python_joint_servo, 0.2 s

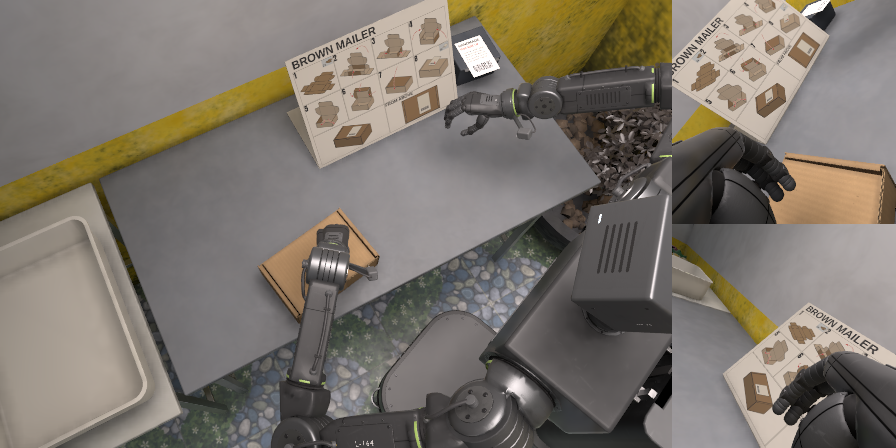R joints 7 90 -38 117 100 -5 -10, 451 -311 961, 22 35 -91, 89 31 34, 28, tips 13 19 104, 18 60 105, 4 60 105, -11 60 102, -23 62 92. L joints 43 44 -54 118 58 -68 10, 452 82 952, -6 -1 -100, -63 77 3, 28, tips 13 -19 104, 17 -60 106, 3 -60 105, -11 -61 102, -23 -62 92. Torso joints 779. Base. Camera 220 354 2050, 24 -26 -93, -74 -67 0
right.servo_j([0.130, 1.574, -0.659, 2.048, 1.749, -0.091, -0.174])
right.gripper.move(0.028)
right.move_thumb(0.013, 0.019, 0.104)
right.move_index(0.018, 0.060, 0.105)
right.move_middle(0.004, 0.060, 0.105)
right.move_ring(-0.011, 0.060, 0.102)
right.move_little(-0.023, 0.062, 0.092)
left.servo_j([0.745, 0.764, -0.944, 2.055, 1.007, -1.192, 0.180])
left.gripper.move(0.028)
left.move_thumb(0.013, -0.019, 0.104)
left.move_index(0.017, -0.060, 0.106)
left.move_middle(0.003, -0.060, 0.105)
left.move_ring(-0.011, -0.061, 0.102)
left.move_little(-0.023, -0.062, 0.092)
torso.move(0.779)
base.move(0.000, 0.000, 0.000)

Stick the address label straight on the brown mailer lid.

right.servo_j([0.129, 1.574, -0.660, 2.046, 1.763, -0.090, -0.188])
right.gripper.move(0.029)
right.move_index(0.017, 0.060, 0.105)
left.servo_j([0.746, 0.761, -0.945, 2.054, 1.005, -1.194, 0.182])
left.move_thumb(0.013, -0.018, 0.104)
left.move_ring(-0.011, -0.060, 0.102)
